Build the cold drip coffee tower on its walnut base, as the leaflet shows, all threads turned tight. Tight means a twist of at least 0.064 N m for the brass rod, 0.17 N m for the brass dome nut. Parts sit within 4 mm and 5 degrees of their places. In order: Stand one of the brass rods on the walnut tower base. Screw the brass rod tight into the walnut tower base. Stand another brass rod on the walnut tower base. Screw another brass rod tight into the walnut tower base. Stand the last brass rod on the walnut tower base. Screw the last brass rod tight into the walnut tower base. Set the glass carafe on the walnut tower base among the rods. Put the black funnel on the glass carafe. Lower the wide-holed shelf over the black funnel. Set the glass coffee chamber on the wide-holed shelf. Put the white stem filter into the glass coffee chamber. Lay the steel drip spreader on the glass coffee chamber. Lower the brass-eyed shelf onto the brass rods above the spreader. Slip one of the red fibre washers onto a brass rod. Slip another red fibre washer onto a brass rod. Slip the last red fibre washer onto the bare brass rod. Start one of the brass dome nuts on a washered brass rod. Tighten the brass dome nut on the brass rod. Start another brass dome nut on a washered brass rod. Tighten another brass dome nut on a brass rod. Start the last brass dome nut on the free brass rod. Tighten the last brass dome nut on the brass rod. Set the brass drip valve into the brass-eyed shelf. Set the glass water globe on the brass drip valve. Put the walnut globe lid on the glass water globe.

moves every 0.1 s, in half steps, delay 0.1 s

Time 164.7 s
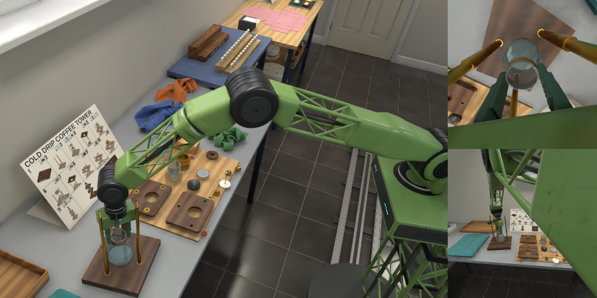C539 R445768454501600500414500449051e533632471

hold
R498508500
R498516500
R498518500
R500514500
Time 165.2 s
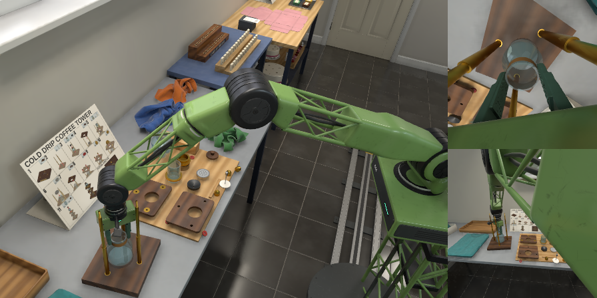C539 R444770454501600500414500449051e533634471

R500510500
R500508500
hold
hold
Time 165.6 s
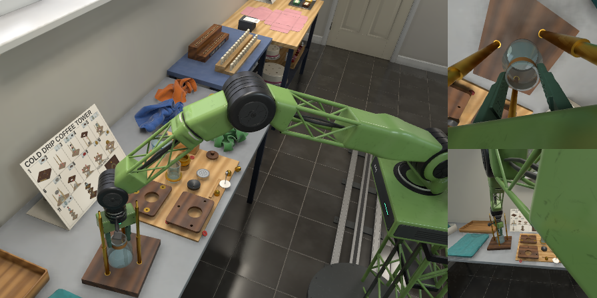C539 R444773454501600500414500450051e532636471

R500500500500500500511
hold
hold
hold
